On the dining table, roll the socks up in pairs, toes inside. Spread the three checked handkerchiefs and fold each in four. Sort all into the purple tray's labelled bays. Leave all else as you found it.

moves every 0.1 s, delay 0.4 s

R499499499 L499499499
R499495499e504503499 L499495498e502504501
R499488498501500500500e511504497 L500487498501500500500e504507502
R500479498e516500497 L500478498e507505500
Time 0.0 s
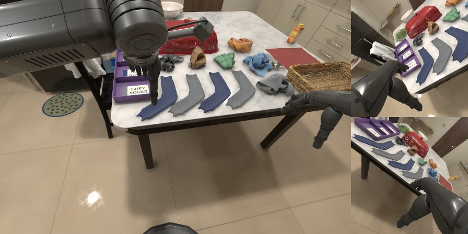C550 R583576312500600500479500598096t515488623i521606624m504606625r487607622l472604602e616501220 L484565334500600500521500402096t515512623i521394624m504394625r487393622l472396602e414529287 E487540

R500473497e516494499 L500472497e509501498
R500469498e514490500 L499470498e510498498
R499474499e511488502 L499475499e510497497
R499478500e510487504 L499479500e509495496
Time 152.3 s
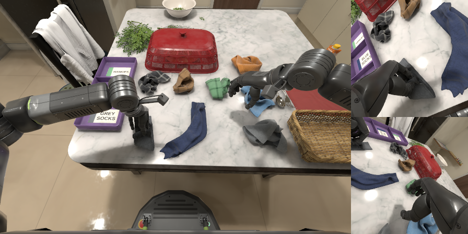C556 R556605340500600500443500582056t515511624i521582625m504583625r487583622l473585609e627560267 L468629321500590457499457410000t517458623i522442626m504444626r487450621l472448609e392573294 E500552

hold
hold
L499498500492499500500e503494504
L499497500484498500500
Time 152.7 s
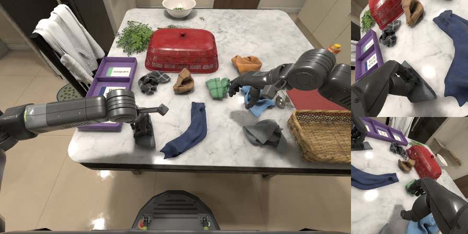C556 R556605340500600500443500582056t515511624i521582625m504583625r487583622l473585609e627560267 L468630322500596472500472404000t517458623i522442626m504444626r487450621l472448609e390575292 E500552

L500497501481498500500
L500498500480499499500
L499498500480499499500
L499498501481499500500
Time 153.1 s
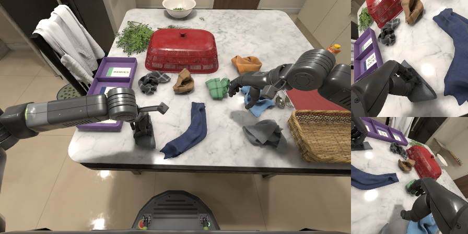C556 R556606341500600500443500582056t515511624i521582625m504583625r487583622l473585609e627560267 L468630322500593463501463407000t517458623i522442626m504444626r487450621l472448609e391574294 E500552

L499499501482499500500
L500499501484499499500
L499499501484500499500
L499500501484500500500
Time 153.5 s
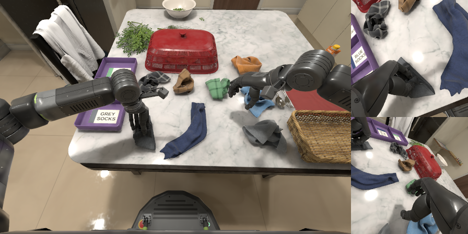C556 R556606341500600500443500582056t515511624i521582625m504583625r487583622l473585609e627560267 L468630322502579438502438421000t517458623i522442626m504445626r487450621l472448609e396574297 E500552

L499500501485500500500
L499501501485500499500
L499501501485500499500
L500501500485500499500
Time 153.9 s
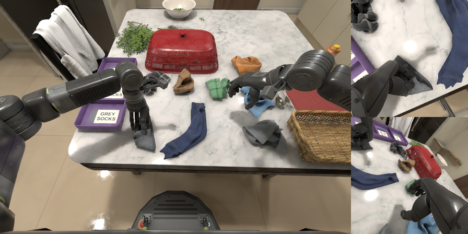C556 R556606340500600500443500582056t515511624i521582625m504583625r487583622l473585609e627560267 L468629322503564423502423436000t517458624i522442626m504445625r487450621l472448609e400574299 E500552

L500500500490500500500
hold
L499499499
hold
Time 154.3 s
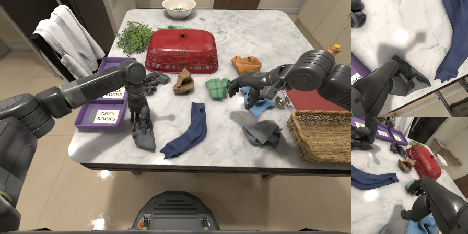C556 R556606340500600500443500582056t515511624i521582625m504583625r487583622l473585609e627560267 L468629322503546411502411454000t517459624i522442626m504445625r487450621l472448609e406576302 E500552

hold
hold
hold
L499498499501500500500
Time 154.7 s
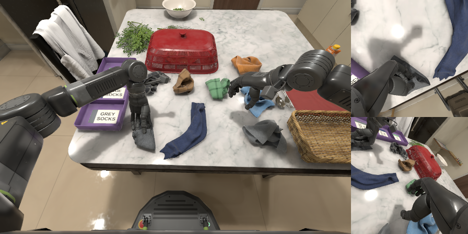C556 R556606340500600500443500582056t515511624i521582625m504583625r487583622l473585609e627560267 L468629322503540408502408460000t517459624i522442626m504445625r487450621l472448609e409577303 E500552

Lt501477489i498515494m500507497r500499501l500499500
L499497499502500500500t500492497i498506498m500501499r500494501l500495500
L499497499t498503500i499501499m500498500r500493500l500493500
L499496500502500499500t498509501i499496500m500494500r500490500l501491500
L499496500t499506501i500500499m500497500r500497500l501496500
L499497500501501500500t499509500i499495500m500493500r500494500l500493500
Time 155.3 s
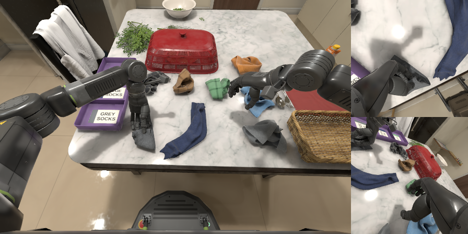C556 R556606340500600500443500582056t515511624i521582625m504583625r487583622l473585609e627560267 L468628322503541409502409459000t517459624i522442626m504445625r487449622l472447609e408577303 E500552

L499497499502501500500t500503500i500498500m500498500r500498500l500497500
L499497501503500500500t500504500i500496500m500496500r500495500l500495500
L499496504504500500500t500501500e497494502
L499497507505500500500t500502500i500497500m500497500r500497500l500497500e499493503
